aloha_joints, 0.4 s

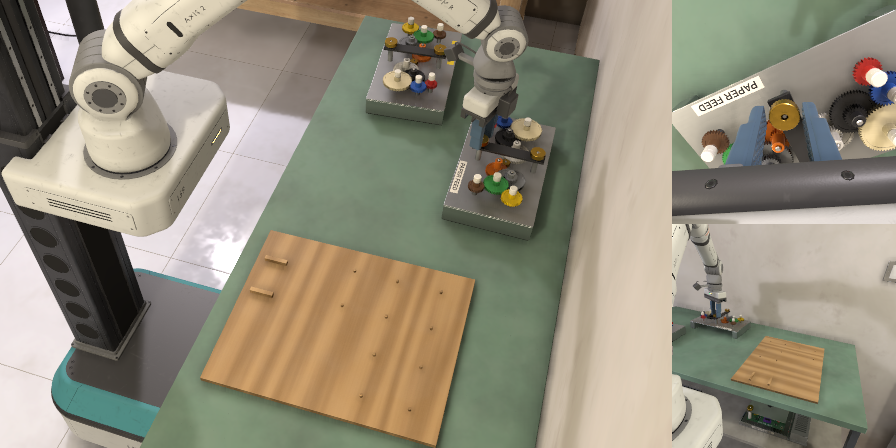R joints -21 47 80 0 53 -139, 653 227 947, 0 1 -100, 35 94 0, 31. Torso joints 545. Base. Camera 714 -822 1893, -20 62 -76, 95 31 0
[-0.364, 0.813, 1.400, 0.008, 0.928, -2.429, 0.28, 0.545, 0.000, 0.000, 0.000]

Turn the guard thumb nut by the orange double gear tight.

[-0.365, 0.814, 1.397, 0.005, 0.935, -2.867, 0.18, 0.545, 0.000, 0.000, 0.000]
